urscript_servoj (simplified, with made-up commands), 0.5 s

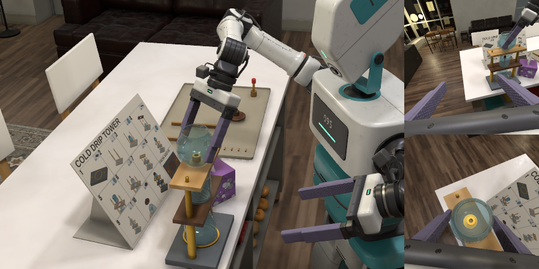R joints 124 29 -93 104 -81 77 52, 488 -34 311, 45 22 -87, 43 -90 0, 100. L joints 13 52 55 135 -76 99 4, 356 318 349, 74 -52 -42, -58 -82 0, 128. Torso joints 393. Base. Camera 707 1114 1055, -17 -84 -52, -97 23 -4
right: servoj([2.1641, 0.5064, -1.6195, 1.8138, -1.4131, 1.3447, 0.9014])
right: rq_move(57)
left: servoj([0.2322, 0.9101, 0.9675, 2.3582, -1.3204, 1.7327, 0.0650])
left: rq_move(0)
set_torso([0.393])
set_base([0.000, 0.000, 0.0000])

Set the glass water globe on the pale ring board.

right: servoj([2.1589, 0.5085, -1.6227, 1.8212, -1.4206, 1.3390, 0.9072])
right: rq_move(29)
